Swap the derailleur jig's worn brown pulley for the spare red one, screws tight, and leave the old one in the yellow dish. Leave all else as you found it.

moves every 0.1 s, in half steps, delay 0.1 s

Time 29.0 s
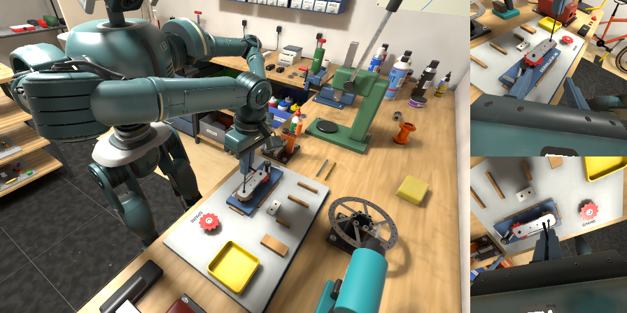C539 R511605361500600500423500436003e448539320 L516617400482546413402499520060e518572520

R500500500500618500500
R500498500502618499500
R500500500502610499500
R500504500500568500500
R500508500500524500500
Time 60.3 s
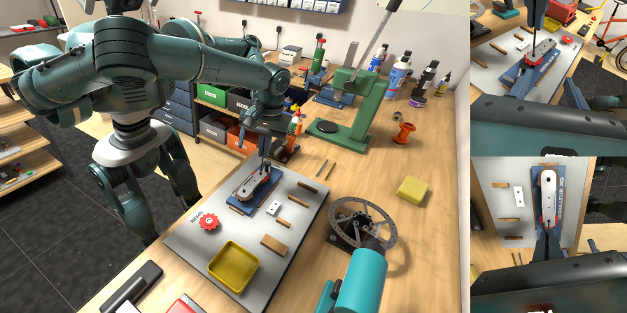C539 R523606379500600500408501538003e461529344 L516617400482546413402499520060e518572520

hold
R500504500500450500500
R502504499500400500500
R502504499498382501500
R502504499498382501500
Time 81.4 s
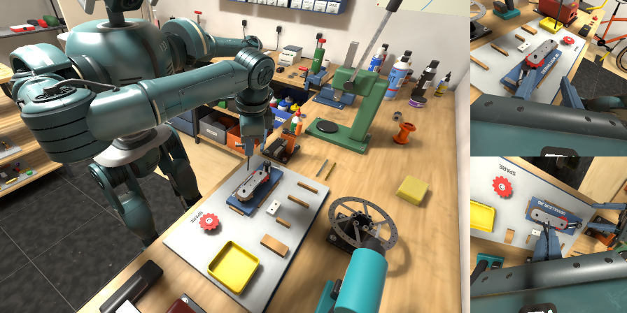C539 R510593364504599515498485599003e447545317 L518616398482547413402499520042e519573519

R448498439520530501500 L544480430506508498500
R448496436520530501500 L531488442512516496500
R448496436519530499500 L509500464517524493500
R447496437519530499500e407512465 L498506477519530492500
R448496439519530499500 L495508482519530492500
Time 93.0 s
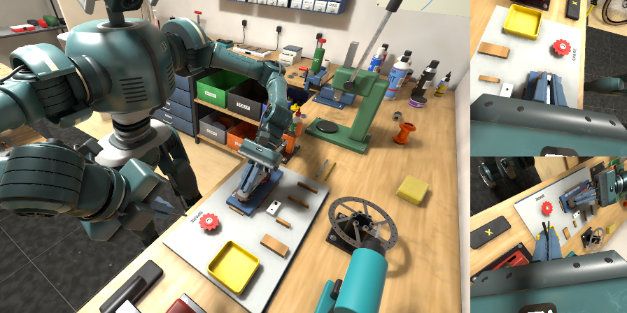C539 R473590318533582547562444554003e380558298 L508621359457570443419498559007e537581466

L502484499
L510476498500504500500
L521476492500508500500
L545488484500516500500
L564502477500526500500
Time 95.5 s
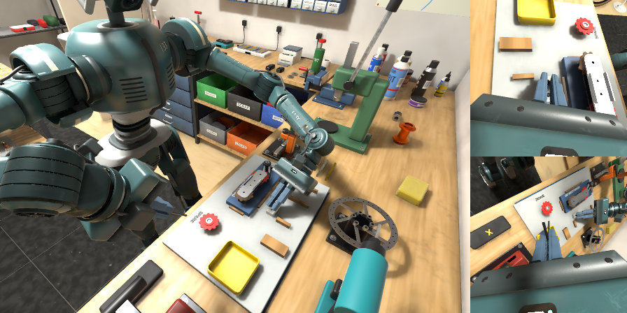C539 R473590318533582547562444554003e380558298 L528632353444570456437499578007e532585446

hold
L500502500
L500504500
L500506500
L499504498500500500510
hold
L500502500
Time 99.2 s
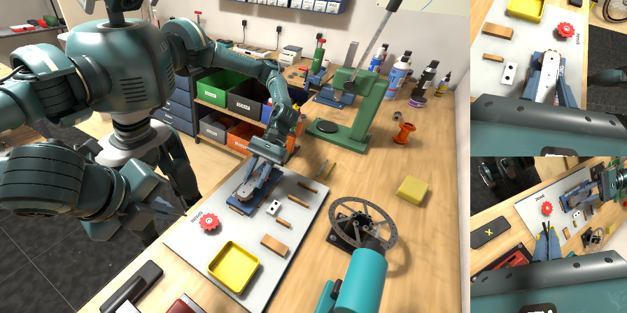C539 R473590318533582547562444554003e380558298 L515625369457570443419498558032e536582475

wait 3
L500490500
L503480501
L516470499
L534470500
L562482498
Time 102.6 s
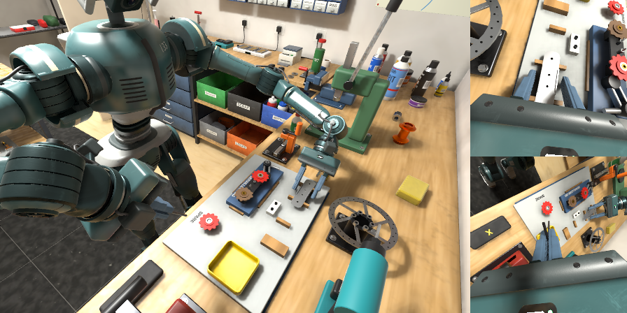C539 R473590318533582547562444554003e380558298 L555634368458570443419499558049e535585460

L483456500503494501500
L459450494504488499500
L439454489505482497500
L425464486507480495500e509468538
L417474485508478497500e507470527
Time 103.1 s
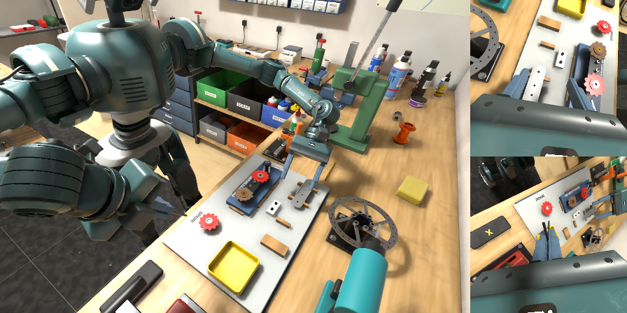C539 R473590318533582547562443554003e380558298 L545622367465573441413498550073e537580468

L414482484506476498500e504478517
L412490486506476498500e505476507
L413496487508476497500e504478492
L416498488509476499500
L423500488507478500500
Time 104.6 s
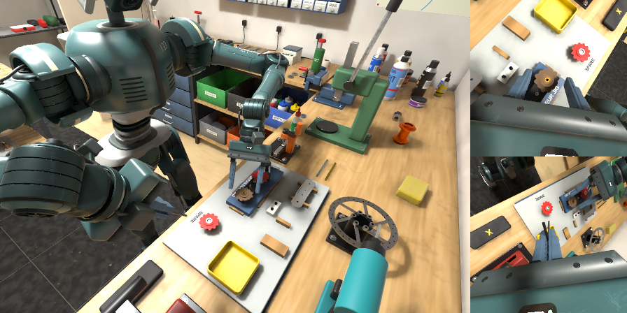C539 R473590318533582547562444554003e380558298 L509623360487580441402497519063e538573464

L498520497
L500510500
hold
hold
L500500500500502500495
hold
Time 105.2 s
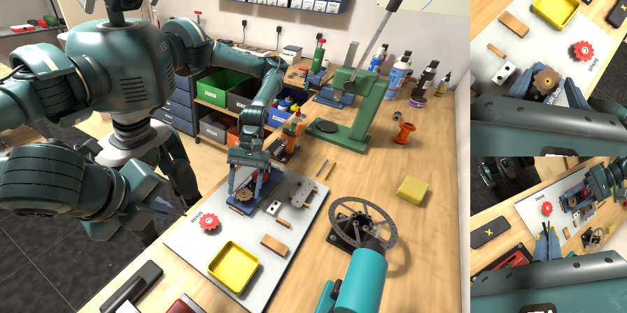C539 R473590318533582547562444554003e380558298 L508627359487580441402497519063e538576463

L500500500500500500495
L500500500500500500495
L500500500500500500495
L500500500500500500495
hold
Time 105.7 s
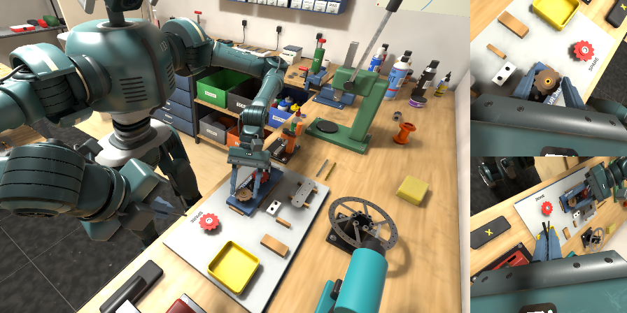C539 R473590318533582547562444554003e380558298 L509627359486580441402497519052e538576463

L500500500500500500495
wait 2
L500488500
L499478498
L498470487500496500500
L497470468500492500500
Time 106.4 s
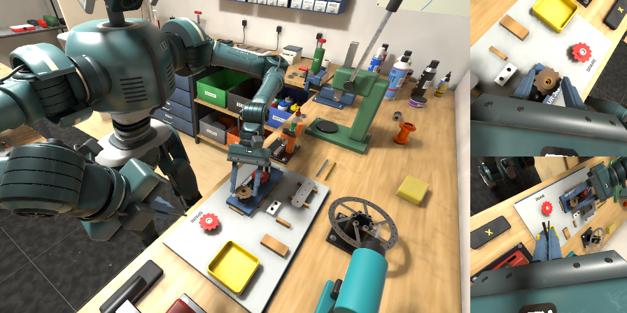C539 R473590318533582547562444554003e380558298 L508624359486580441402497519051e538575463

L496484437500486500500
L492500411500482500500e483496409
L491504399499478498500
L491504396499478498500
L491506399500478500500
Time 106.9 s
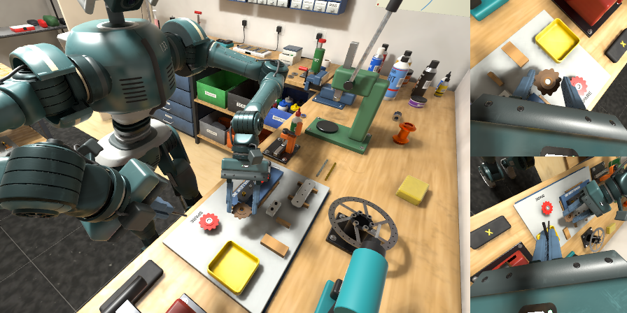C539 R473590318533582547562444554003e380558298 L507622338496580440400497504051e535573444

L490508402500478500500
L491512406499480498500
L491516421499486498500
L495522443499492498500
L497526463
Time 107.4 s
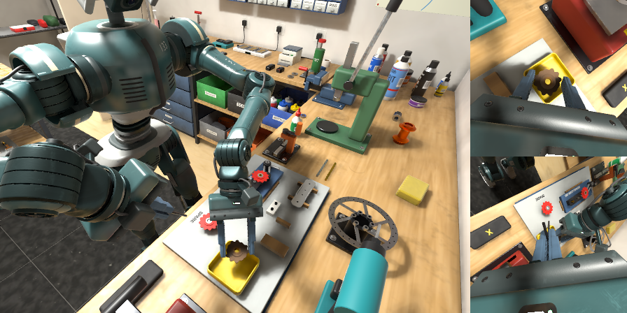C539 R473590318533582547562444554003e380558298 L504625314505580441401498487051e521575420

L499518481
hold
hold
hold
L497508507500498500500
L492516510
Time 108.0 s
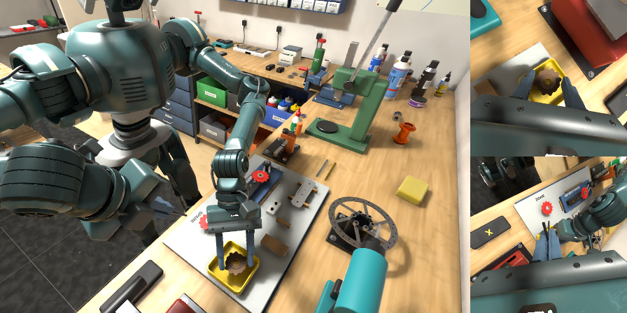C539 R473590318533582547562444554003e380558298 L504628310506580440401498487051e516577416

L494526509
L499530503
L500526500
L500516500500500500510
L500508500500498500505
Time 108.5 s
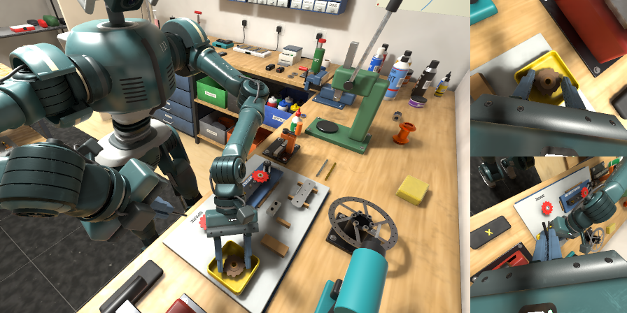C539 R473590318533582547562444554003e380558298 L503634312507580441401498486051e516580417

L500502500
hold
L500498500
L499482503
L497462509500502500516
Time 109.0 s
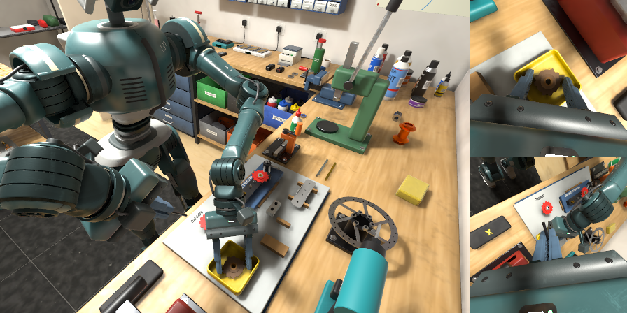C539 R473590318533582547562444554003e380558298 L503635312507580441401498485056e516580417

L488450528500508500500
L478454549500514500500
L466472574500522500500
L457492588500530500500e549494571
L455502592500532500500e542496568
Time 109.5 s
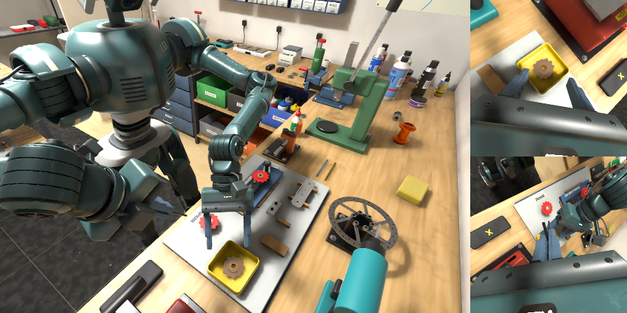C539 R473590318533582547562443554003e380558298 L498625322501580440400498495072e524576425

L456502587500528500500e533498562
L465502566500522500500
L478504542503516501500
L489504522
L497500507500502500500
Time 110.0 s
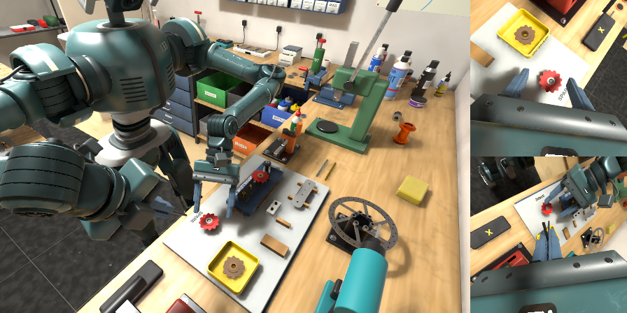C539 R473590318533582547562444554003e380558298 L488625342488580441402498518072e532575439

L500500500
hold
L499502498500500500495
L494512495
L492524491500500500495
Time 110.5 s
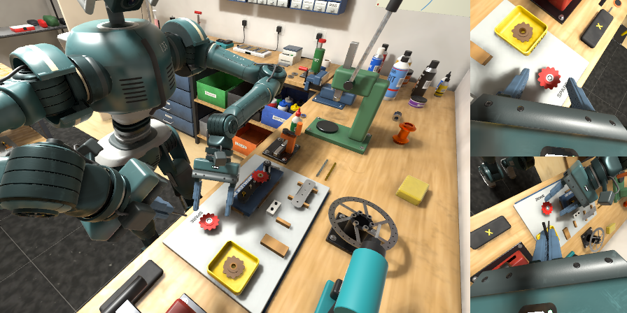C539 R473590318533582547562444554003e380558298 L488625343487580441402498519067e533575440

L490530490
L493530490499500498500
L495526493
L499522498
L500512500
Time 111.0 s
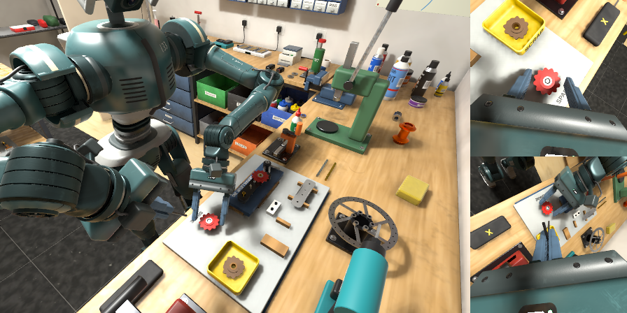C539 R473590318533582547562444554003e380558298 L486632340488579440402499519062e530580438

L500504500
hold
L500500500500500500495
hold
L500500500500500500495
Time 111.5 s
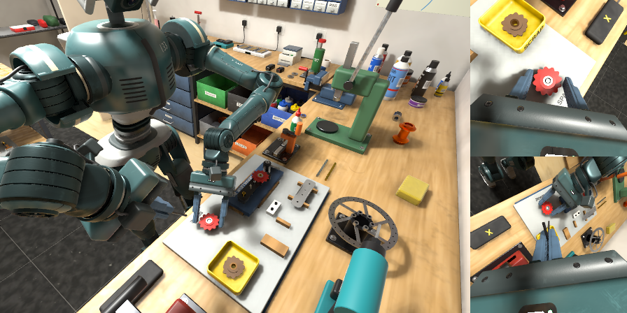C539 R473590318533582547562444554003e380558298 L486634340488579440402499519057e530581438

hold
L500500500500500500495
hold
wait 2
L500488500500500500495
L500476500
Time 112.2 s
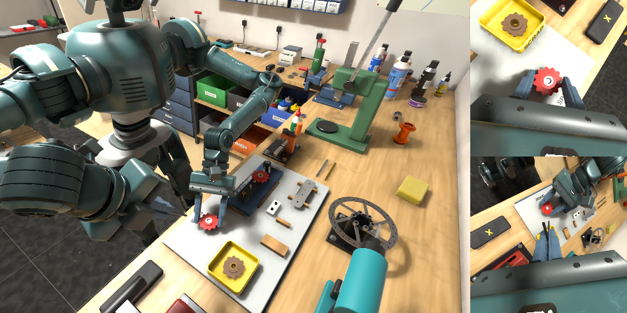C539 R473590318533582547562444554003e380558298 L486634340488579440402499519051e530581438

L500460500
L505450504
L528450522501500502500
L551456542e529464556
L569476557e530476579
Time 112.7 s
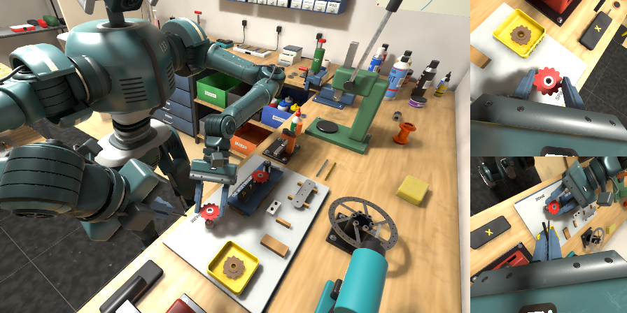C539 R473590318533582547562443554003e380558298 L488623342488580441402499519051e533575440

L575494562e526490589
L574504561501500502500e518496585
L563508552e511496572
L536520531e504502541
L512530511
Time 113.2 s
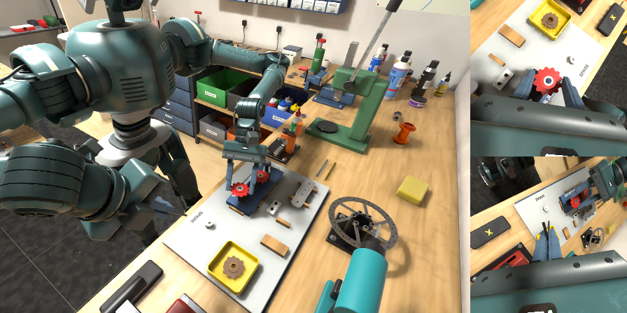C539 R473590318533582547562443554003e380558298 L507620358487579441402498519051e538571461

L504522502
hold
hold
hold
L499500498501502502500
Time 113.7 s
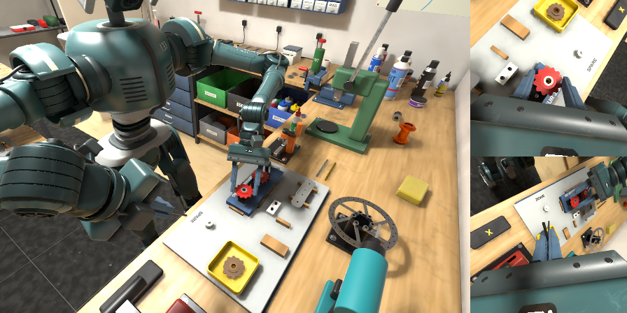C539 R473590318533582547562444554003e380558298 L509625359487580441402498519051e538573463

hold
L501500497
L499502498
L500504500
L500506500
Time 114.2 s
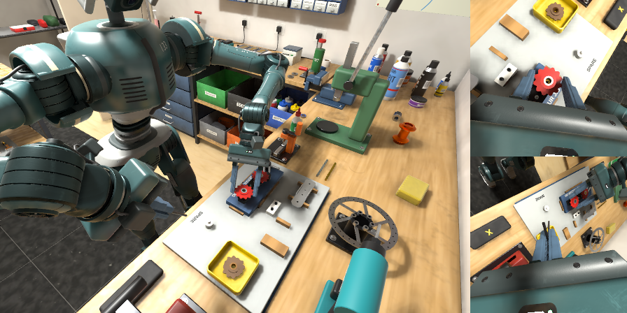C539 R473590318533582547562444554003e380558298 L509625359486580441402497520051e538573463

L500506500
L500506500
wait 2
L500500500
L501496502
L501494502
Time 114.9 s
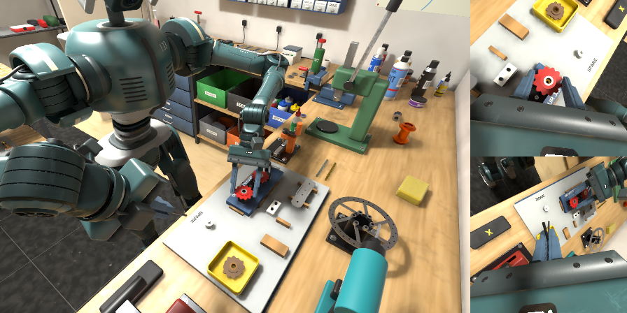C539 R473590318533582547562444554003e380558298 L509626359486580441402497520051e538573463

L499496503
hold
hold
L500504500
L500506500
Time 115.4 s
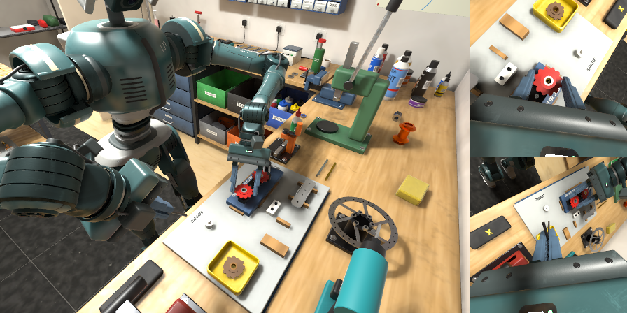C539 R473590318533582547562444554003e380558298 L509625359486580441402497520051e538573463

L500506500
L500506500
hold
hold
hold
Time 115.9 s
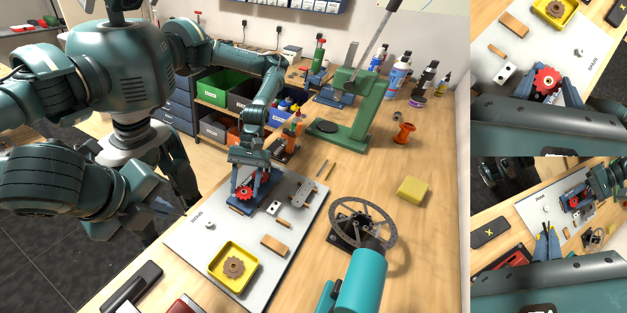C539 R473590318533582547562444554003e380558298 L509626359486580441402497520051e538574463

L500504500
L500506500
L500508500
L500506500
L500504500
hold
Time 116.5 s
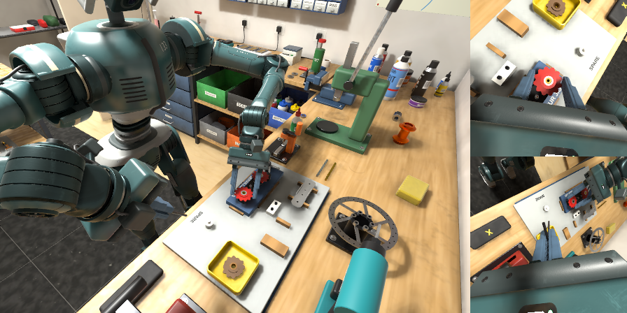C539 R473590318533582547562444554003e380558298 L509628359486580441402497520051e538575463

hold
L500500500500500500510
L500500500500500500509
hold
hold
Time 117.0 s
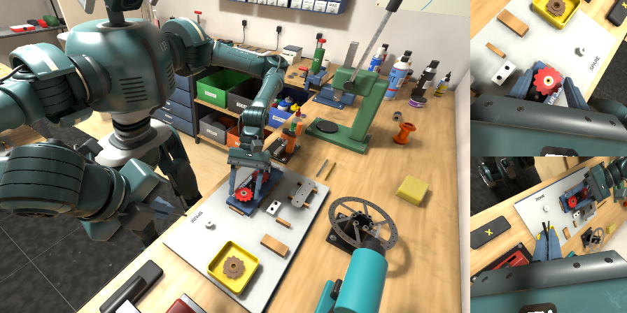C539 R473590318533582547562444554003e380558298 L509628359486580441402497520060e538575463

L501492502
L501476504
L513462508498502501494
L534456513497508502500
L559464515494516502500
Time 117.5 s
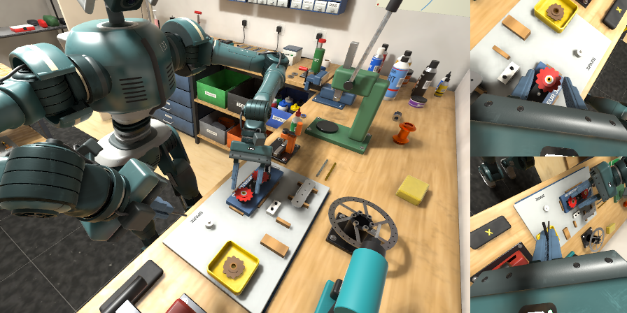C539 R473590318533582547562443554003e380558298 L511622361485579441402497521054e538573465

L577484517494522502500
L587498517492524503500
L589502516492524503500
L589506516492526503500
L587516517492526503500
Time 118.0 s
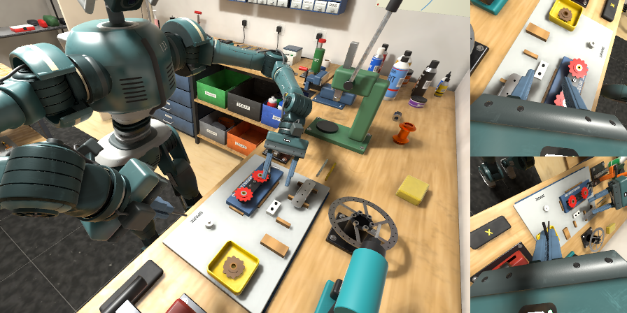C539 R473590318533582547562444554003e380558298 L533619365471575440408497540054e538573472

L583526518492524503500
L580528517494522502500
L566526515494518499500
L544520511494512499500
L526512506497506499500
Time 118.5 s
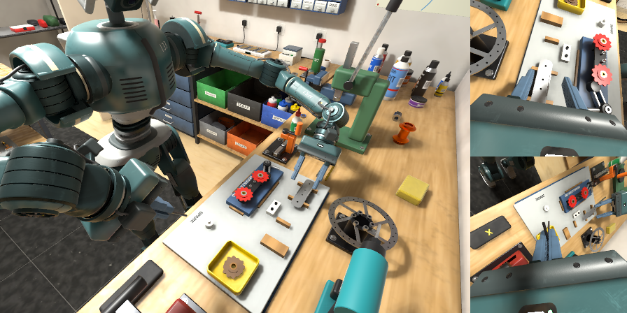C539 R473590318533582547562444554003e380558298 L554626369458570442418498557054e537579465

L512504504
hold
hold
hold
L498510497500500500494
L497520495502500499500
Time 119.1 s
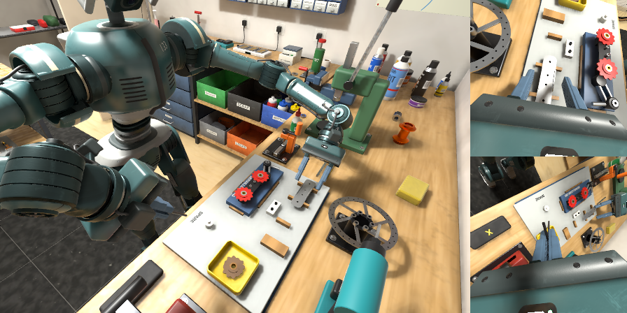C539 R473590318533582547562444554003e380558298 L556626370457570442419499559054e537580462

L493528493502500499494
L494530492
L497526495
L498520497
hold
